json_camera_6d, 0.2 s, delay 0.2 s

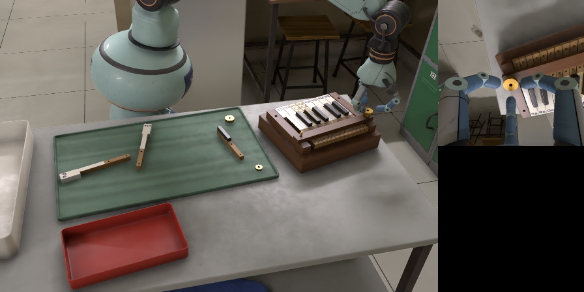R 398 -99 1264, -1 78 63, -92 -25 29, 37, tips 0 -27 132, 22 13 132, -23 13 132. Base. Camera 818, 1 -78 -63
{"arm": {"position": [0.398, -0.099, 1.264], "rotation": [-0.385, 0.573, -0.723, -0.923, -0.250, 0.294], "gripper": 0.037, "thumb": [0.000, -0.027, 0.132], "index": [0.022, 0.013, 0.132], "middle": [-0.023, 0.013, 0.132]}, "base": [0.000, 0.000, 0.000]}

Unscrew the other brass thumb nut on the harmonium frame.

{"arm": {"position": [0.398, -0.087, 1.274], "rotation": [-0.385, 0.573, -0.723, -0.923, -0.249, 0.294], "gripper": 0.037, "thumb": [0.000, -0.027, 0.132], "index": [0.022, 0.013, 0.132], "middle": [-0.022, 0.013, 0.132]}, "base": [0.000, 0.000, 0.000]}
